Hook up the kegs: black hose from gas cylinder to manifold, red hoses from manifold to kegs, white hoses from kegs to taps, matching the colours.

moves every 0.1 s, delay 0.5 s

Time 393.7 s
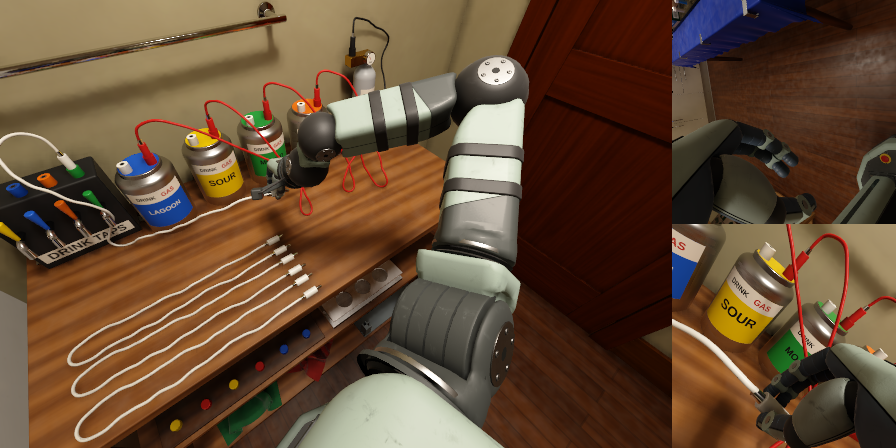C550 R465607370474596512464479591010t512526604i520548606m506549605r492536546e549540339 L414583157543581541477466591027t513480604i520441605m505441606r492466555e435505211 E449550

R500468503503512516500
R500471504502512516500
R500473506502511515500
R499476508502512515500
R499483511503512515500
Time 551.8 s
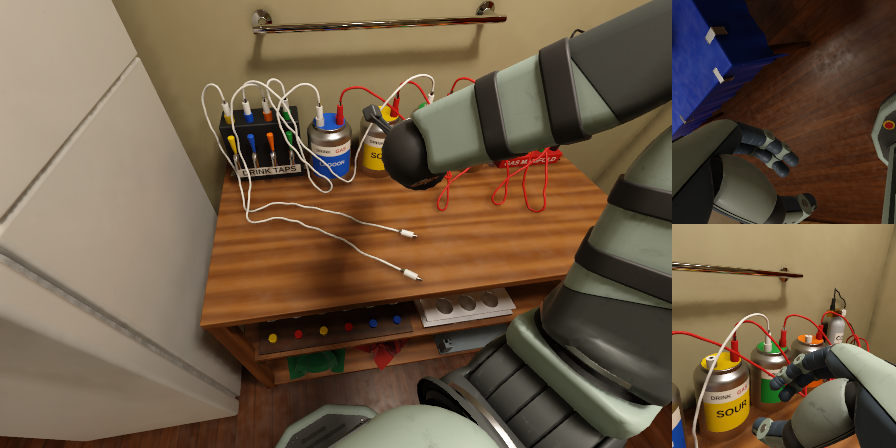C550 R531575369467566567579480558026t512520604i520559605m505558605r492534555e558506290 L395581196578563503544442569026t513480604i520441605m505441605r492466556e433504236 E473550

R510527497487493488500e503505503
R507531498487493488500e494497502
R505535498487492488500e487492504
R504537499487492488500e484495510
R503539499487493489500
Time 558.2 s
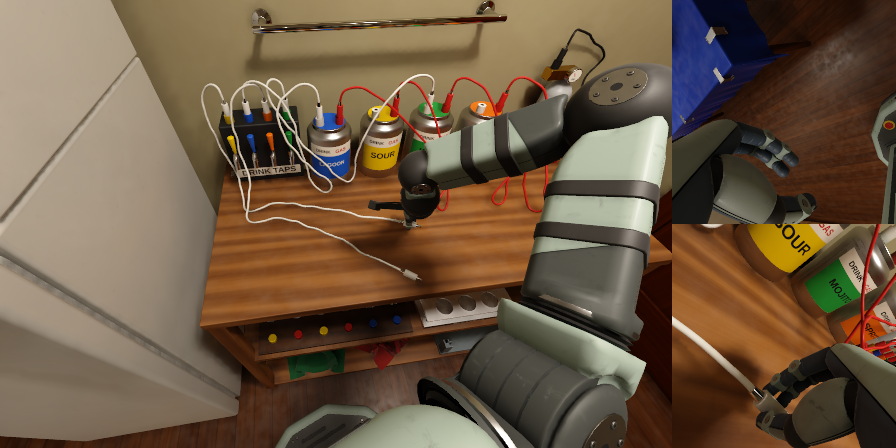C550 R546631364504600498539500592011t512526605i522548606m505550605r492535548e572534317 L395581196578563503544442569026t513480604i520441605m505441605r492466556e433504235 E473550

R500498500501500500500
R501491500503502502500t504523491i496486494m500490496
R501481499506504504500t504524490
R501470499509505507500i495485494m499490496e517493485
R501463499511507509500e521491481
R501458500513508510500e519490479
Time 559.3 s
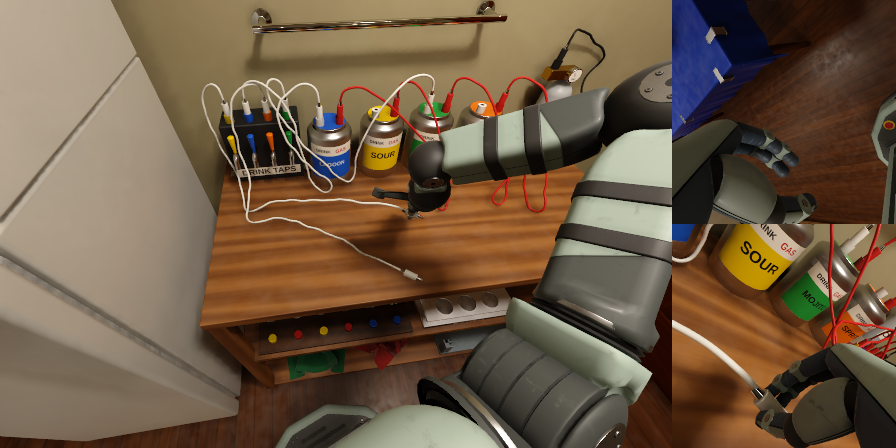C550 R546619365496599510546493589010t513527605i519549606m505550605r491536547e578531311 L395581196578563503544442569026t513480604i520441605m505441605r492466556e433504235 E473550

R500460502514509510500t501523490e511507497
R499463504513509510500e506506500
R497467507514509510500
R495470508514508510500
R495475509514508511500e485485497
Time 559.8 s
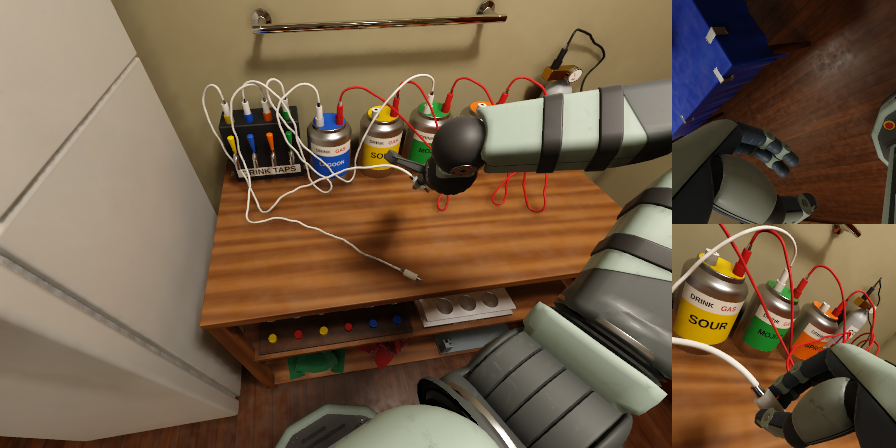C550 R545596366481591535561483577010t514527605i518550607m505549605r491536547e585525300 L395581196578563503544442569026t513480604i520441605m505441605r492466556e433504235 E473550

R495480512514508511500e478480497
R493490517514508511500e466478502
R491497522514509511500e455479508
R489501525513509511500e448484512
R489501526514509511500e443489514
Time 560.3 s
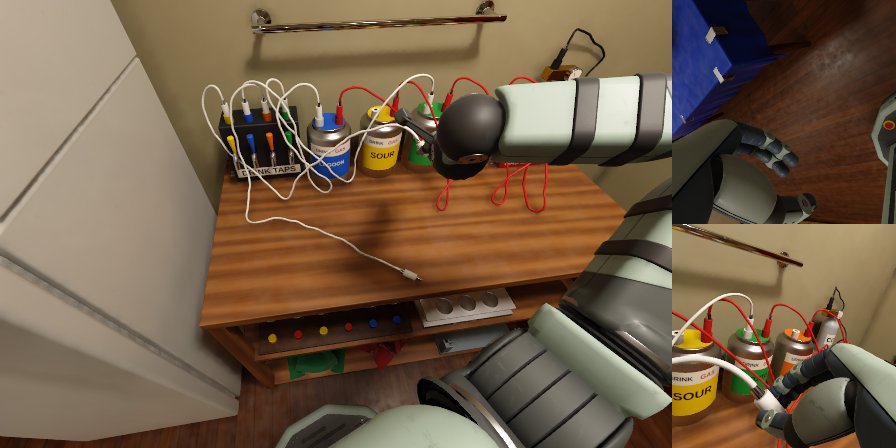C550 R544578370473575560576478562010t513526604i518549606m505549605r491536547e586525299 L395581196578563503544442569026t513480604i520441605m505441605r492466556e433504235 E473550

R490501525514509511500e441495515
R490501524514509511500e441501515
R490501524514509511500t502523491i499485494m500491496e441508515
R490502525514509511500e442514515
R489503526514508511500e446521515
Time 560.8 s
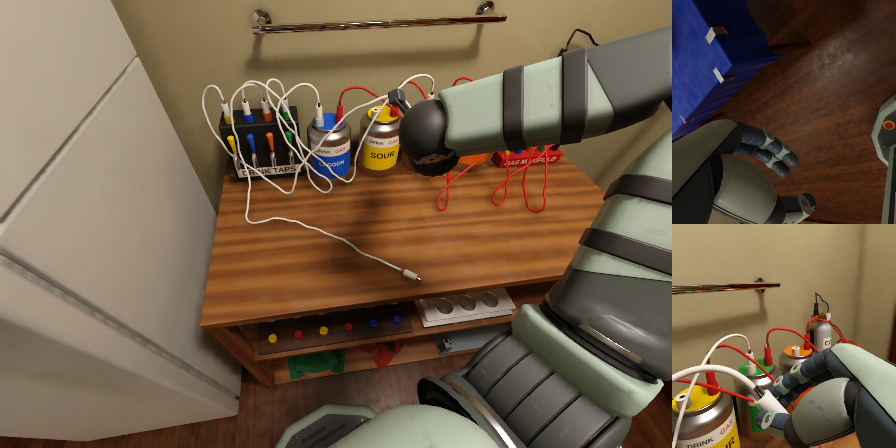C550 R540572381471552580588481544010t513526604i518549606m505549605r491536547e568515301 L395581196578563503544442569026t513480604i520441605m505441605r492466556e433504235 E473550

R489505526514508510500e455528517
R491513524511507509500e464533519
R494519521508506507500e469534517
R497521514505503504500e478529514
R499520507e488522510
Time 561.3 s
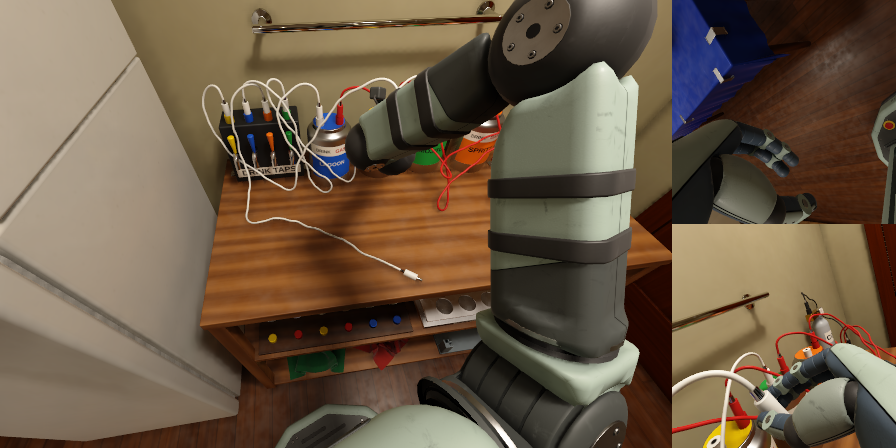C550 R535572395478525594596490525010t512526604i518548606m505550605r491536547e538516308 L395581196578563503544442569026t513480604i520441605m505441605r492466556e433504235 E473550

R501512502
hold
hold
hold
hold
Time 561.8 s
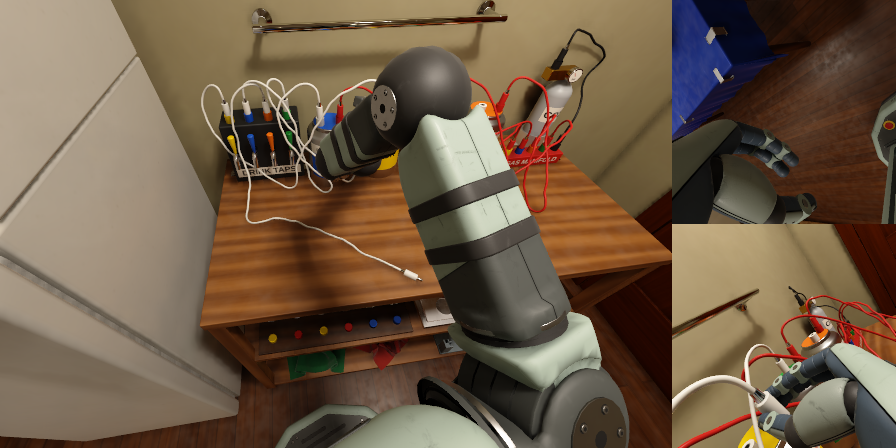C550 R530579407486506599599500514010t510526604i518548606m505550605r491536547e520531316 L395581196578563503544442569026t513480604i520441605m505441605r492466556e433504235 E473550

hold
Rt505523491i499487494m499489494
hold
hold
hold
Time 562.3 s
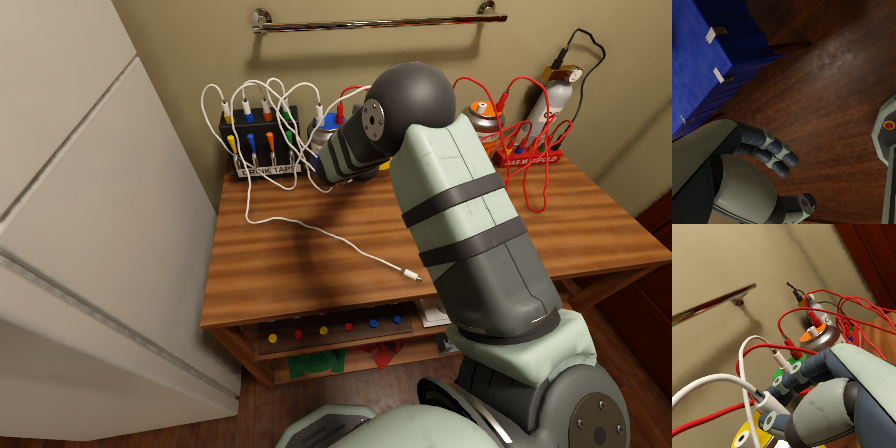C550 R530582408486505599599500514010t510526604i518548606m505550605r491536547e518534318 L395581196578563503544442569026t513480604i520441605m505441605r492466556e433504235 E473550

hold
hold
Rt506523491i497488495m500489495
hold
hold
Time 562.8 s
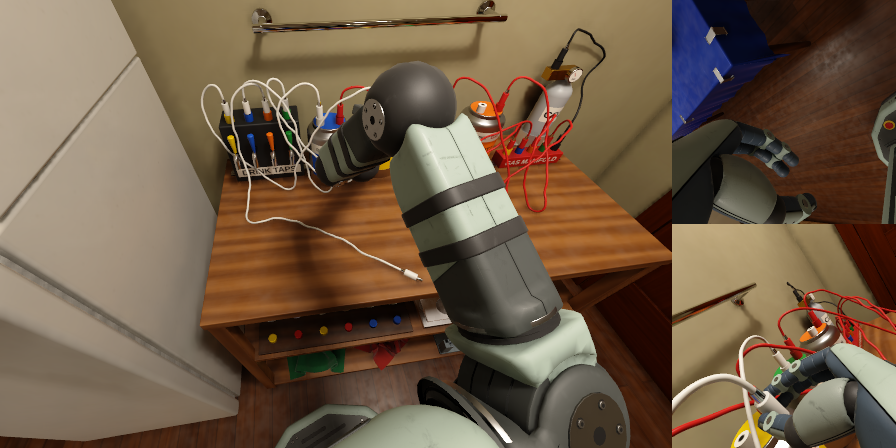C550 R530582408486505599599500514010t511526604i520548606m505550605r491536547e518534318 L395581196578563503544442569026t513480604i520441605m505441605r492466556e433504235 E473550

hold
hold
hold
hold
hold
R502491502498500503500
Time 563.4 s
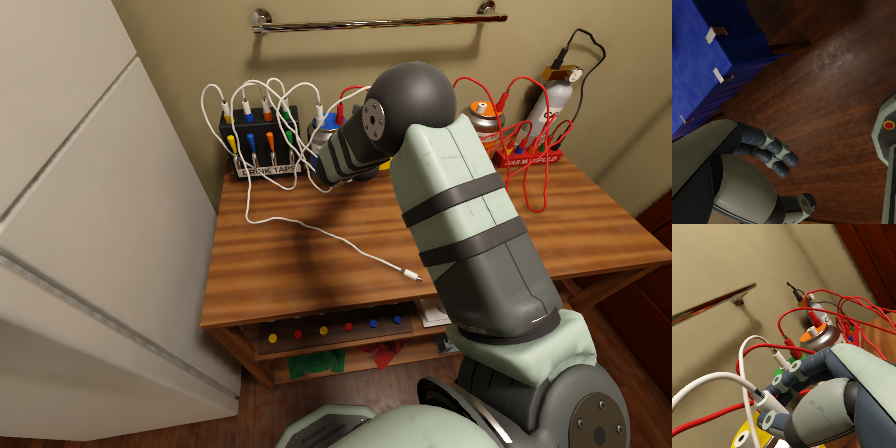C550 R530582408486505599599500514010t512526604i520548606m506550605r491536547e518534318 L395581196578563503544442569026t513480604i520441605m505441605r492466556e433504235 E473550

R503481506497501506500
R504473512496501508500
R503472517495501508500
R501480525496500506500
R497490532498500503500t506524491i498487495
R495498536
R495502534500500501500
R496512525
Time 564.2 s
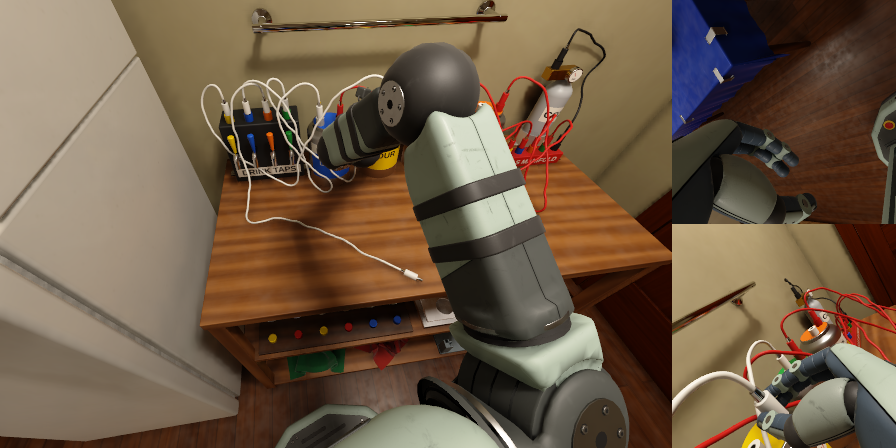C550 R531576410487508599599507513010t512526604i520548606m506550605r491536547e523529316 L395581196578563503544442569026t513480604i520441605m505441605r492466556e433504235 E473550

R498522514
R499525505t503524490i496485494
R500523500
R500517499
R500512499
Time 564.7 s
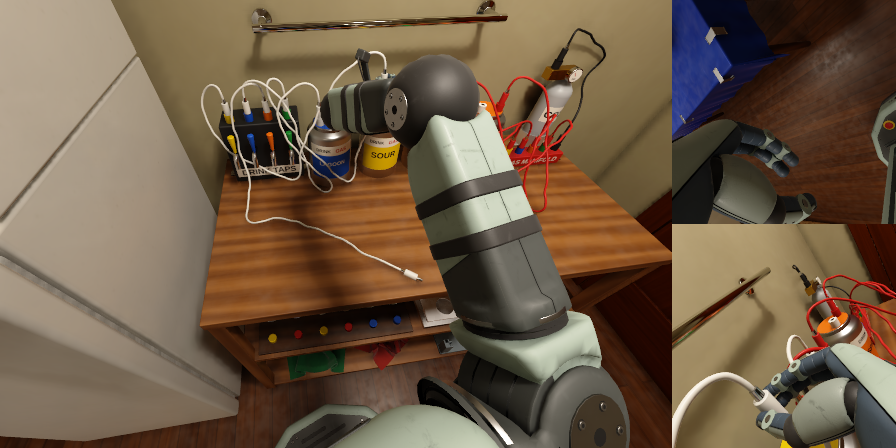C550 R530571427487511598598513512010t512526604i521548606m506550605r491536547e524535320 L395581196578563503544442569026t513480604i520441605m505441605r492466556e433504235 E473550

R500506499
hold
R501500499
hold
hold
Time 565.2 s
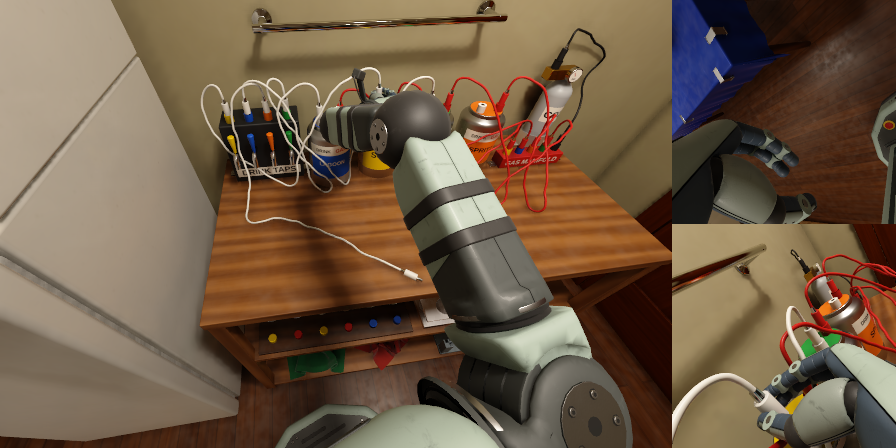C550 R529581431486511598598513512010t511526604i520548606m506550605r491536547e522544325 L395581196578563503544442569026t513480604i520441605m505441605r492466556e433504235 E473550

R501500499
R500501498
R500502498
R500503499
R501504499
R501505499
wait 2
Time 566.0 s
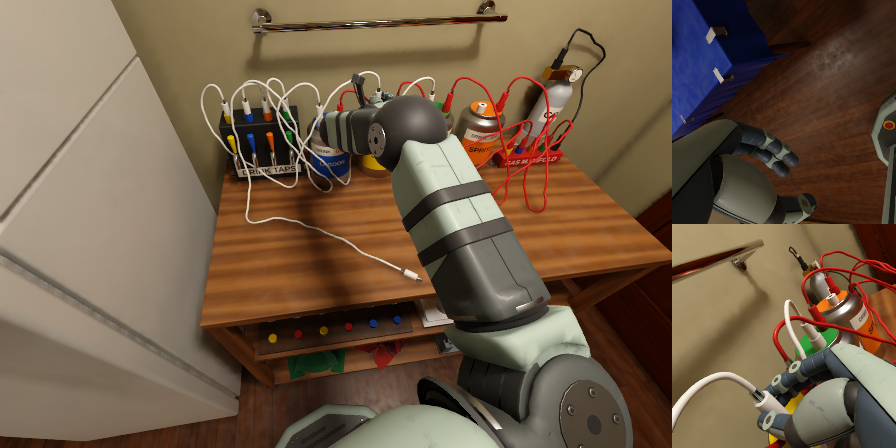C550 R529583431486511598598513512010t511526604i520548606m506550605r491536547e522545325 L395581196578563503544442569026t513480604i520441605m505441605r492466556e433504235 E473550

hold
R500500500
R500496500
R500496498
hold
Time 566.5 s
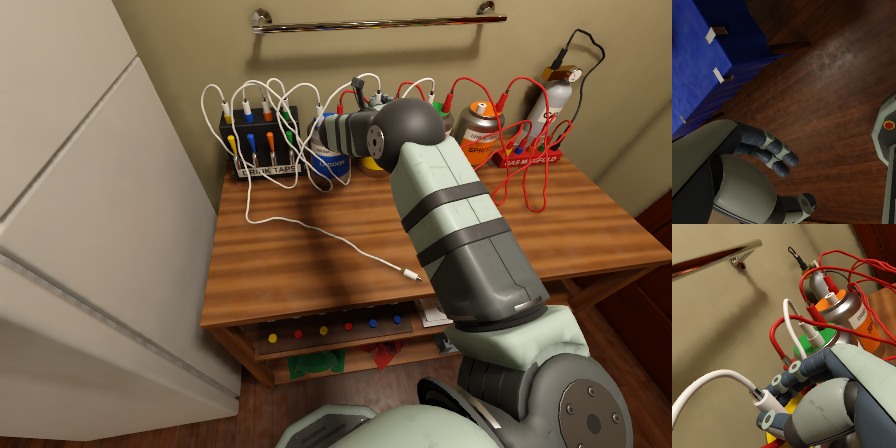C550 R529584431486510599598513512010t512526604i520548606m506550605r491536547e521546326 L395581196578563503544442569026t513480604i520441605m505441605r492466556e433504235 E473550

R500500497
R501503498
R501505499
R501505500
hold
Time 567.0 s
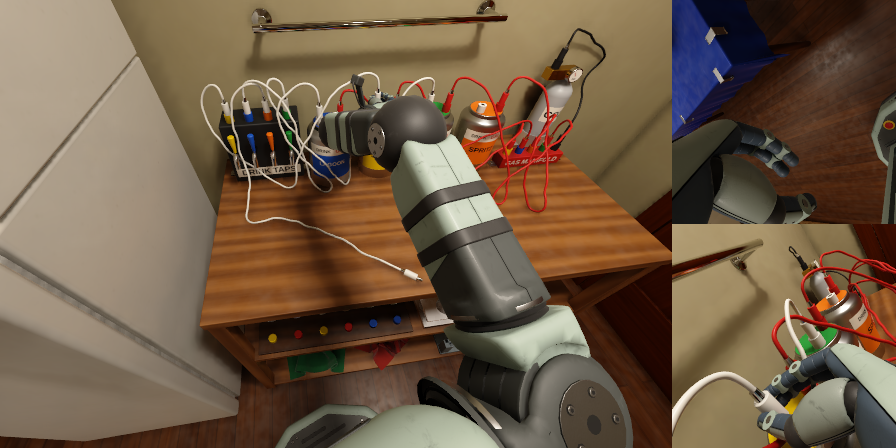C550 R528584430486511598598513512010t511526604i520548606m506550605r491536547e522545325 L395581196578563503544442569026t513480604i520441605m505441605r492466556e433504235 E473550

hold
hold
R501503499499500501500t504526490i497485494m498488495
R501505499498500501500t504527489i497484493m498487494
R501506500
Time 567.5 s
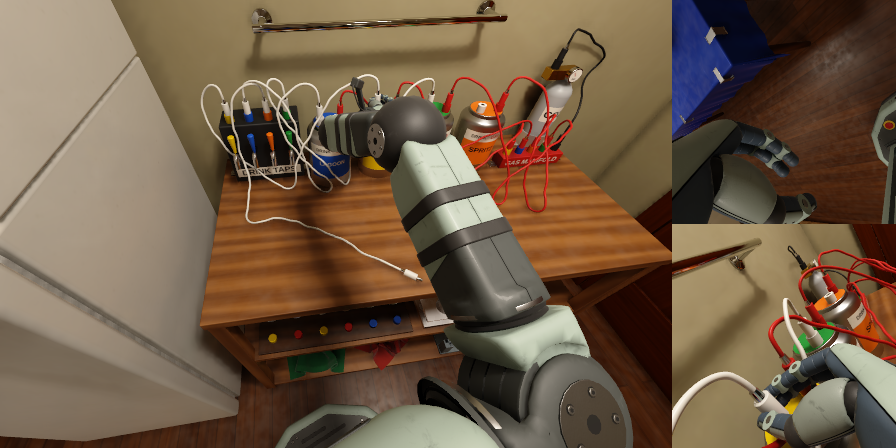C550 R528585430486511598598513512010t511526604i520548606m506550605r491536547e521546325 L395581196578563503544442569026t513480604i520441605m505441605r492466556e433504235 E473550

R501508500
R501509500
R501509500
hold
R501506500
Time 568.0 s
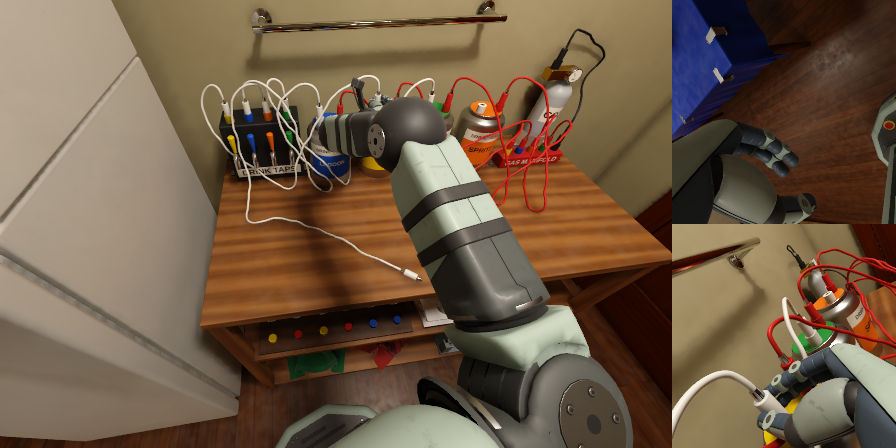C550 R528585430486511598598514512010t512526604i521548606m505550605r491536547e522546325 L395581196578563503544442569026t513480604i520441605m505441605r492466556e433504235 E473550

hold
hold
R501502499
R501499499i494485494
R501498499t502520492i495490496m500492496r500500502
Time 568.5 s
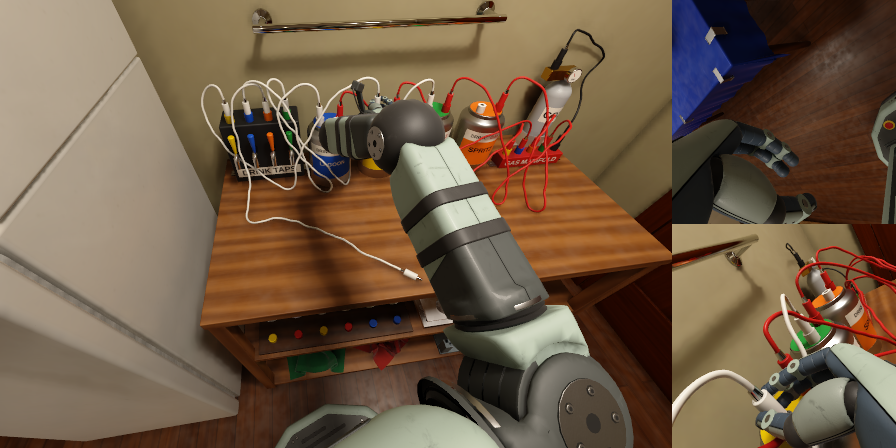C550 R528587430486511598598514512010t513526605i523547606m504550605r491536547e521547326 L395581196578563503544442569026t513480604i520441605m505441605r492466556e433504236 E473550

Rt501506498i498501499m501501499r501499504
Rt501496500i499510500m501507500r501497506
Rt501495500i500510499m501508500r500498506
Rt501494500i500509499m500507500r500500505
Ri499504499r500500503
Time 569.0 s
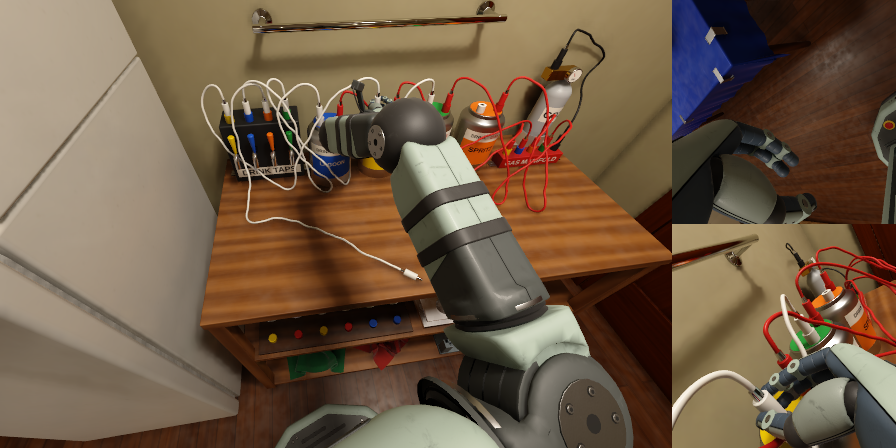C550 R528586430486512598598514512010t512526605i523547606m504550605r491536547e522546326 L395581196578563503544442569026t513480604i520441605m505441605r492466556e433504235 E473550

Rt500497500i499501500m500503500r500500502
hold
R501498500502499496500m500500501
R500496500503499493500
R500495500504499491500
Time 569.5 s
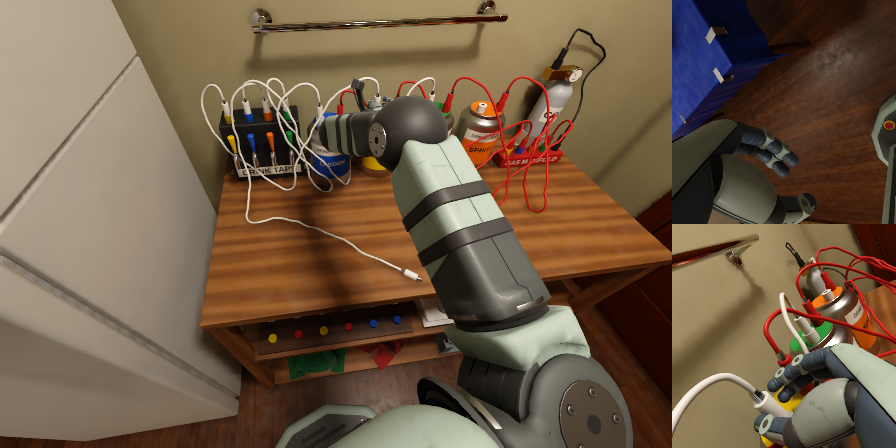C550 R529586430486512598598514512023t513522604i521557605m505558605r492534554e522545325 L395581196578563503544442569026t513480604i520441605m505441605r492466556e433504235 E473550

R499495500504499491500m500499500
R500497500m500498500
R501498499501500498500
R501498499t500500501
hold
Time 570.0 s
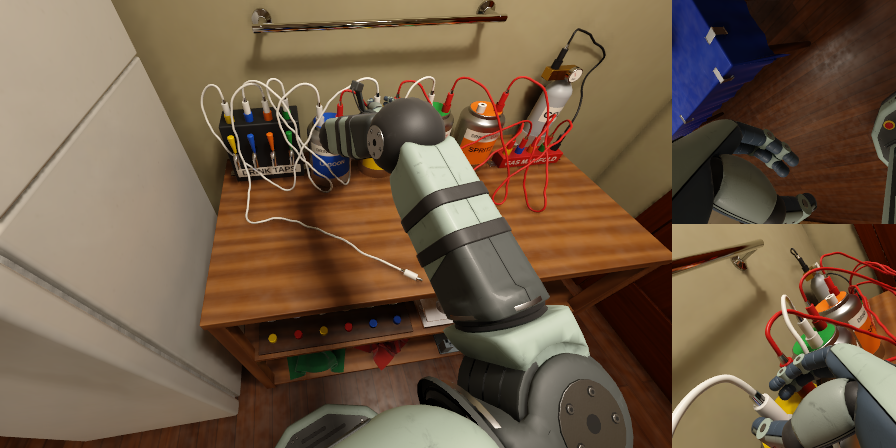C550 R529585430486511598599509513027t513520604i520558605m505560606r492534556e521546325 L395581196578563503544442569026t513480604i520441605m505441605r492466556e433504235 E473550

Rt500501500
Rt500502500m500499499
R501496499i500499500
R501490498
R501485498i500499500
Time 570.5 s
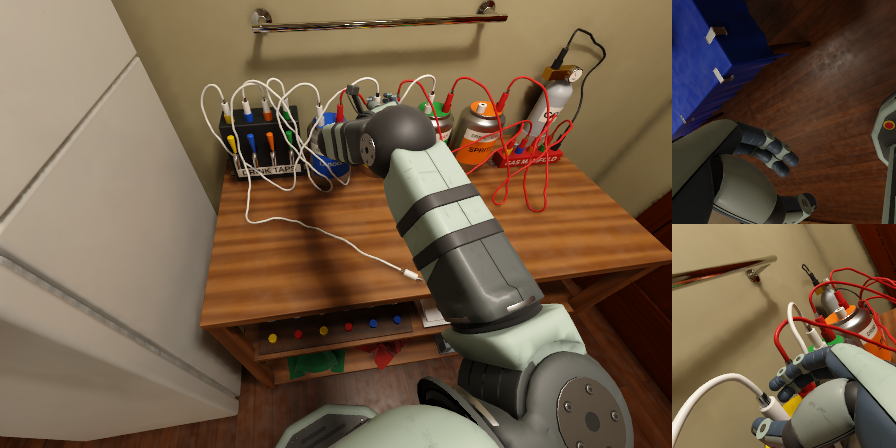C550 R528584430486509599599500514026t513520604i520558605m505557606r492534556e519548325 L395581196578563503544442569026t513480604i520441605m505441605r492466556e433504235 E473550

R500485498
R500489498t499500499
R500495499m500501501
hold
hold
Rt500503501i500496500m500496500
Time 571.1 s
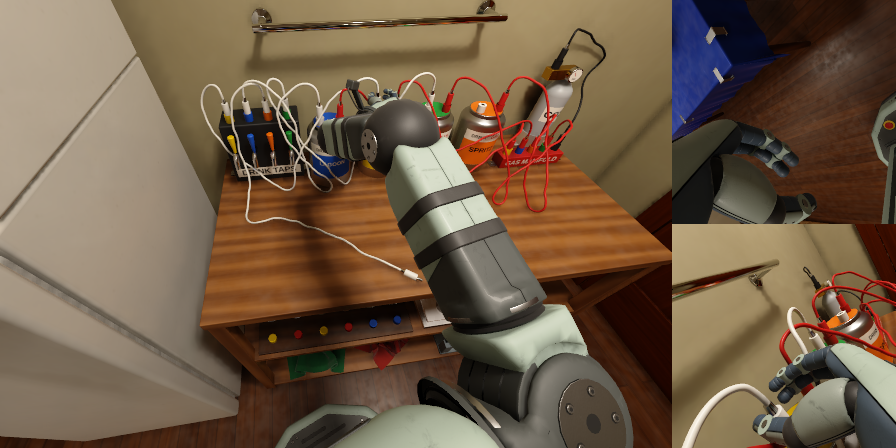C550 R528582430486509599599500514022t513522605i520557605m505556605r492534556e520546324 L395581196578563503544442569026t513480604i520441605m505441605r492466556e433504235 E473550

Rm500494500
Rt500504500i500495500
Rt500505500i500495500m500494500
Rt500505500i500495500m500494500
Rt500505500i500495500m500494500
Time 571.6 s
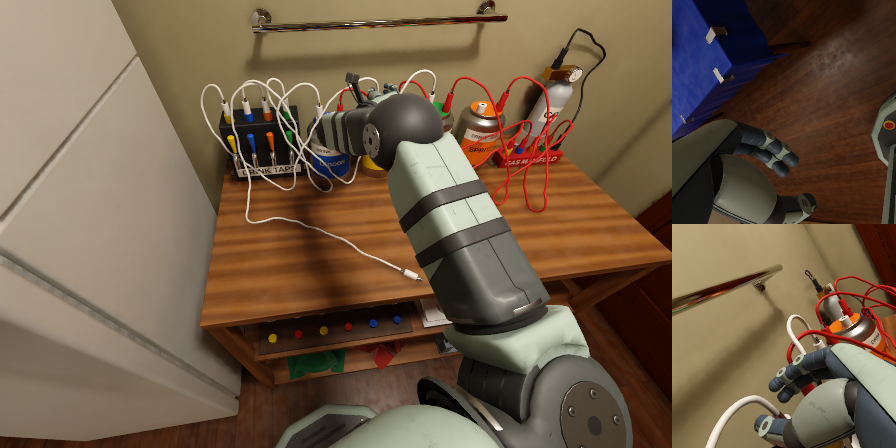C550 R528578430486509599599500514022t512523604i520557605m505557606r492534556e520544324 L395581196578563503544442569026t513480604i520441605m505441605r492466556e433504235 E473550

Rt500505500i500495500m500494500
Rt500506499i500495500m500499499
Rt500507500i500495500
Rt500508499i500495499
Rt500503499i500494499
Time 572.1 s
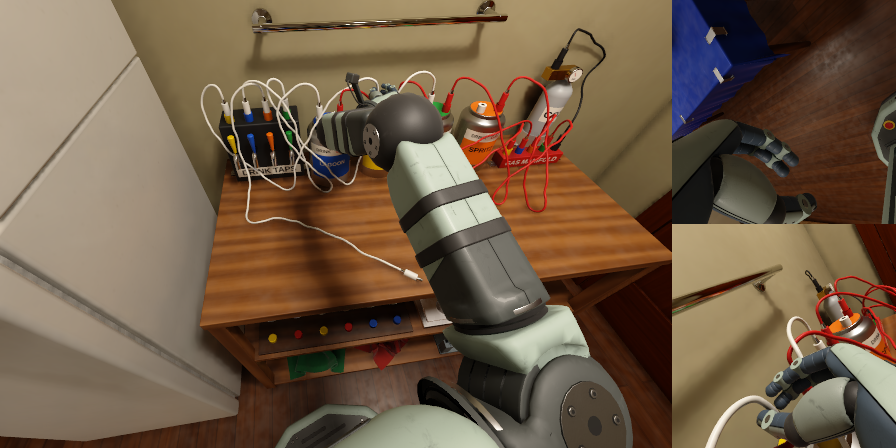C550 R528578430486509599599500514009t512528605i520550605m505548606r492534556e520544324 L395581196578563503544442569026t513480604i520441605m505441605r492466556e433504235 E473550

Rt500507498i499495499m500497499
Rt501517494i497493497m499493497r500500498
Rt502527489i496490495m499490495
Rt503531486i496488494m499488493r500500497
Rt502524491i498492497m500492496
